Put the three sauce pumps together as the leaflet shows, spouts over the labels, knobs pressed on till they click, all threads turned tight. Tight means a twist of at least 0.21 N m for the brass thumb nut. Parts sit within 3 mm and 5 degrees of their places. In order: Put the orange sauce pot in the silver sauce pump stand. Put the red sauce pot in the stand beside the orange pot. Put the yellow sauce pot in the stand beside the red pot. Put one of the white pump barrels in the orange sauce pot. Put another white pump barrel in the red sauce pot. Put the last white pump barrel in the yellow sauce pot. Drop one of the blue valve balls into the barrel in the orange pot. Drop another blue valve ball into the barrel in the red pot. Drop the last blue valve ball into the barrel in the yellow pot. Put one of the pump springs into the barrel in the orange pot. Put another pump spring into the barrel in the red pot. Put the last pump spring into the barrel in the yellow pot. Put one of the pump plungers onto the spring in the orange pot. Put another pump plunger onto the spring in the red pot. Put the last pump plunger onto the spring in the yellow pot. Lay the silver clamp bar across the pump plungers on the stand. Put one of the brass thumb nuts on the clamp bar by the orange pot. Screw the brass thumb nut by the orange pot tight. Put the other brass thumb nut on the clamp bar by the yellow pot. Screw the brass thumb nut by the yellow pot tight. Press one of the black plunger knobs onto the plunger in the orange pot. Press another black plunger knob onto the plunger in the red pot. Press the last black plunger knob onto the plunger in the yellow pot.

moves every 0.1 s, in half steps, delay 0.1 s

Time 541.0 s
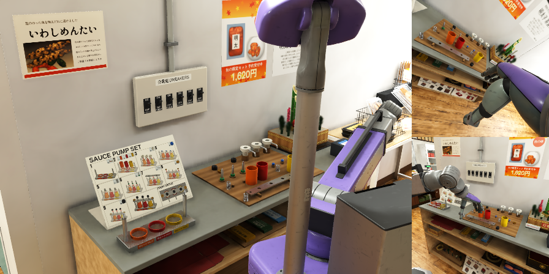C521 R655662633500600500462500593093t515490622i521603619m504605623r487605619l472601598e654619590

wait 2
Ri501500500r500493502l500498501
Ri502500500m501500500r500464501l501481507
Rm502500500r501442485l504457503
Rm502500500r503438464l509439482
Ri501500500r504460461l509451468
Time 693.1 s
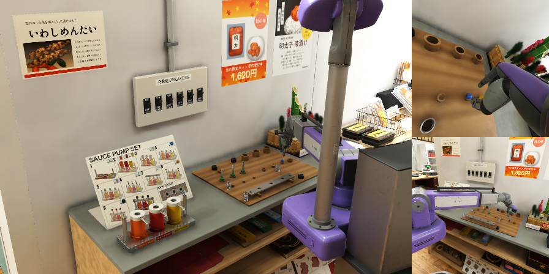C521 R602711749500600500488500599011t516526622i515569623m506536587r491531578l482532570e612659697

hold
hold
R502512498
R502526498
R502540500
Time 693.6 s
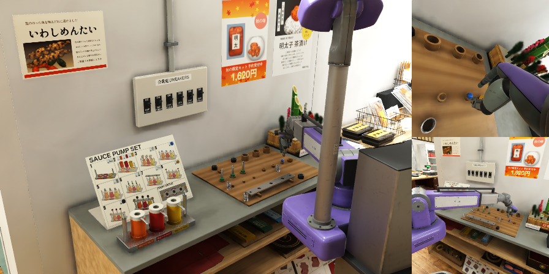C521 R602712749500600500488500599011t516526622i515569623m506536587r491531578l482532570e612659697

R500542500
R500538500
R500530498
R502516498
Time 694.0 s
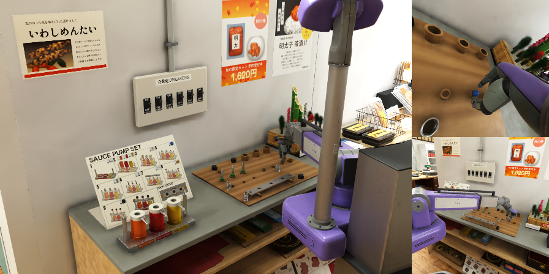C521 R602720749500600499488501599011t516526622i515569623m506536587r491531578l482532570e612666697

R502506498
hold
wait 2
Rt499503500i500495499
Rt499504500i500493499
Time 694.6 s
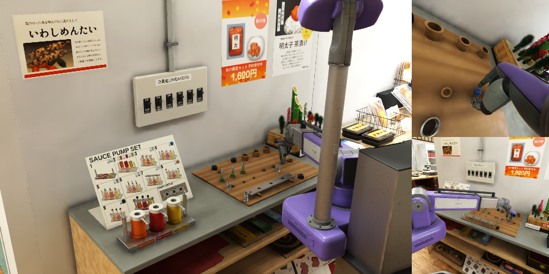C521 R603723749500600500488500599011t516526622i515569623m506536587r491531578l482532570e612668697

Rt499504500i500495499
Rt500504500i500499500
Rt500504500
Rt500504500
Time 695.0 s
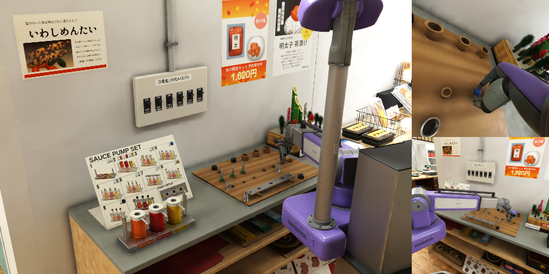C521 R603723749500600500488500599003t515531622i516564622m506536587r491531578l482532570e612668697

Rt500504500i500499500
Rt500504500
Rt500499500i500498500
Ri501496499
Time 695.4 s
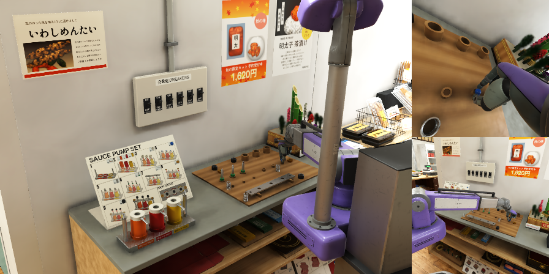C521 R603723749500600500488500599001t515534622i516564622m506536587r491531578l482532570e612668697

Ri501495499
Rt500505499i500497500
Rt502512497i501494499m500499497r500499497l501500498
Rt502517494i502488497m501498496r500499496l502499496
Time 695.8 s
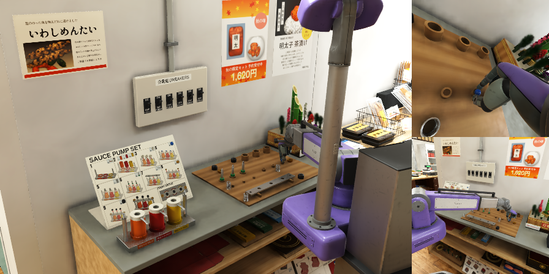C521 R603723749500600500488500599000t515533622i516561622m506536587r491531578l482532570e612668697

Ri502485496m501498496r500499496
Rt502515494i502484495m501498496r500499496l502500496
Rm500498496r500499496l502500496
Rm500498496r500499496
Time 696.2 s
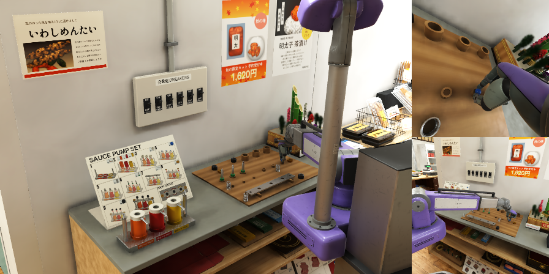C521 R603723749500600500488500599000t515536622i516561622m507534582r491530575l483531566e612668697

Rm500499496r500499496l501499496
R500496498m500499496r500499496l500499496
R500488498m500499496r500499496
R500478498m500499496r500499496l500500497
